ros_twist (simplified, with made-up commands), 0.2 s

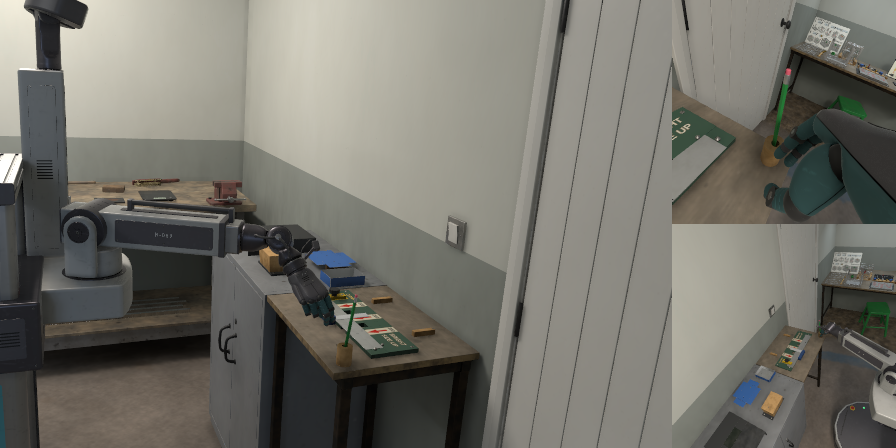R 595 -316 104, 36 3 -93, 10 -99 1, 29, tips 15 25 122, 24 69 123, 6 70 123, -9 31 78, -18 33 70. Base. Camera -11 -1730 739, 39 89 -24, 92 -38 7

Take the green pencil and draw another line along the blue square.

twist: {linear: {x: -0.036, y: -0.191, z: 0.011}, angular: {x: 0.09, y: -0.05, z: -0.22}}
gripper: {position: 0.030}
thumb: {thumb_x: 0.000, thumb_y: 0.000, thumb_z: 0.000}
index: {index_x: 0.000, index_y: 0.000, index_z: 0.000}
middle: {middle_x: 0.000, middle_y: 0.000, middle_z: 0.000}
ring: {ring_x: 0.000, ring_y: 0.000, ring_z: 0.000}
little: {little_x: 0.000, little_y: 0.000, little_z: 0.000}
cmd_vel: {linear: {x: 0.000, y: 0.000}, angular: {z: 0.00}}
